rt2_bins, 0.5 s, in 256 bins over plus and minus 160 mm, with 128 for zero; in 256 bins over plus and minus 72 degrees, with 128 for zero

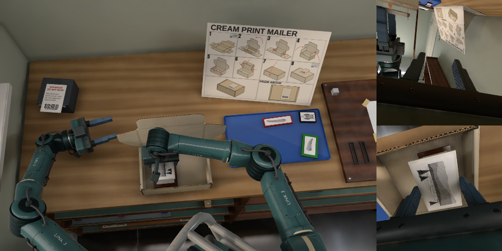R 435 110 109, 0 0 -100, 0 100 0, 74. L 558 270 157, 22 -97 -4, 98 22 0, 54. Base. Camera 63 62 1298, 39 -4 -92, -10 -100 0

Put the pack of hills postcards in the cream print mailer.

0 128 128 95 128 128 128 104 128 128 128 128 128 128 131 128 128 128
